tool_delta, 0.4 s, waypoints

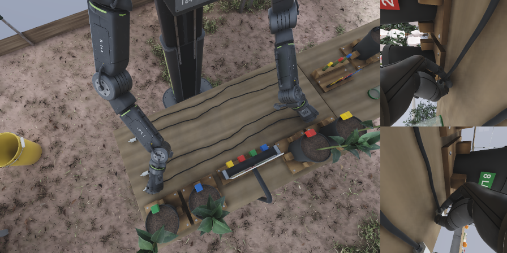R -190 798 -39, -65 71 -28, 40 0 -92, 3, tips 13 28 104, 13 50 105, 5 37 58, -8 34 52, -17 33 47. L 538 794 286, 65 71 29, -41 0 91, 0, tips 10 -37 102, 21 -38 101, 5 -37 57, -8 -34 51, -18 -33 46. Base. Camera 809, -2 96 28, 100 2 0

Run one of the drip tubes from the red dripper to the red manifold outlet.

R501501500500500500497t501513496i502488495m500500496r500500497l500500497 L502500502500500500500t504496499i495502499m500500497r500500498l500499497 B500500500
